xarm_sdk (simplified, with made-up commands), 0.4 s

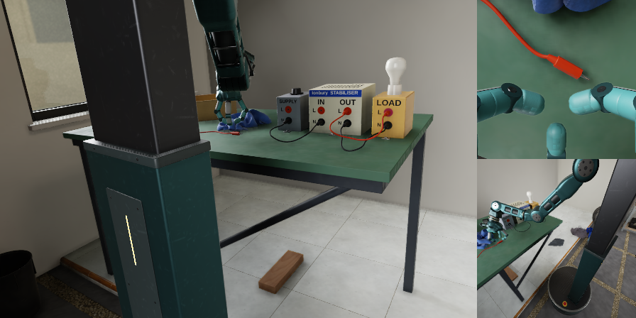R 482 362 49, 0 3 -100, 11 -99 -3, 26, tips 0 -21 137, 19 11 137, -19 11 137. Base. Camera -435 -523 305, 70 65 -30, 66 -74 -8
arm.set_servo_cartesian([482.0, 361.8, 48.5, -178.3, -0.2, 6.4])
arm.set_gripper_position(152)
arm.move_thumb(0.0, -21.0, 136.6)
arm.move_index(18.8, 10.9, 136.6)
arm.move_middle(-18.9, 10.9, 136.6)
base.move(0.0, 0.0, 0.0)

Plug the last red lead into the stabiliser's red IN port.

arm.set_servo_cartesian([505.7, 390.0, 17.6, -178.8, -0.3, 7.0])
arm.set_gripper_position(149)
arm.move_thumb(0.0, -20.7, 137.1)
arm.move_index(18.9, 11.2, 136.2)
arm.move_middle(-18.9, 11.2, 136.2)
base.move(0.1, 0.0, 0.0)
